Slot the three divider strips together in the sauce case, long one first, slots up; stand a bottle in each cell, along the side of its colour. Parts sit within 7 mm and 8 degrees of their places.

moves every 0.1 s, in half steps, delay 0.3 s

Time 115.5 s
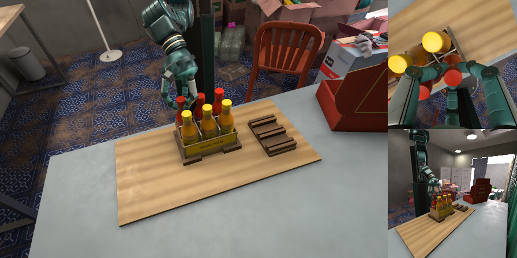C548 R482598370494597476424511564021t500482652i516509652m483510653e481564458

Rt500494500i505503500m495503500
Rt500491500i508504500m493504500
Rt500493500i506503500m495503500
R500496500
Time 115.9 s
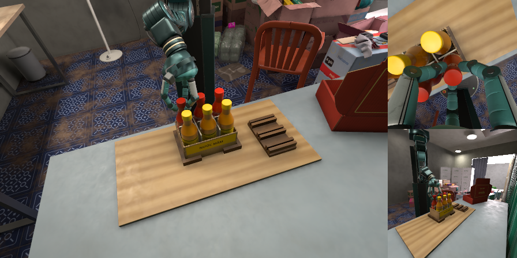C548 R482598370494597476424512564025t500480652i518510652m482510653e481564458

R500478500
R500456500t500496501i503502501m497502500
R500436504t500491501i508504501m492505500
R499426509t500486500i512507500m487507499
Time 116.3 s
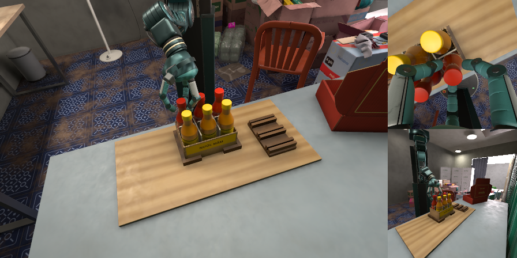C548 R482598371494597476424511564040t500472652i524514652m476514653e481564458

R499418516t500488500i511506500m489506500
R500420522
R500440519
R499464513
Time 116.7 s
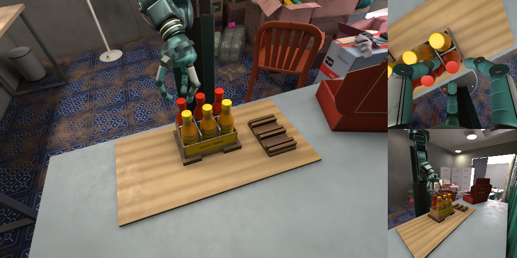C548 R482586371494597476424512564055t500464653i531518653m470518653e480564454

hold
R502496501
hold
R500500500
